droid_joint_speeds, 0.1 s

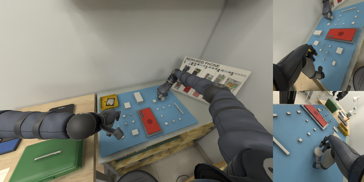R joints 75 42 -91 42 127 -89 -114, 573 -349 902, 0 2 -100, -33 94 2, 22, tips 17 21 106, 17 73 108, 6 44 74, -10 40 66, -22 39 60. L joints 86 36 -94 141 47 -79 78, 369 32 1014, 0 0 -100, -86 51 0, 28, tips 16 -17 107, 16 -77 107, 6 -43 74, -10 -40 66, -21 -39 60. Torso joints 741. Base. Camera 131 -21 1458, 71 -18 -68, -24 -97 0

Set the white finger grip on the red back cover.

[0.00, 0.00, 0.00, 0.00, 0.00, 0.00, 0.00, 0.84, 0.000, 0.000, 0.000, 0.000, 0.000, 0.000, 0.000, 0.000, 0.000, 0.000, 0.000, 0.000, 0.000, 0.000, 0.000, 0.00, 0.00, 0.00, 0.00, 0.00, 0.00, 0.00, 0.71, 0.000, 0.000, 0.000, 0.000, 0.000, 0.000, 0.000, 0.000, 0.000, 0.000, 0.000, 0.000, 0.000, 0.000, 0.000, 0.000, 0.000, 0.000, 0.00]
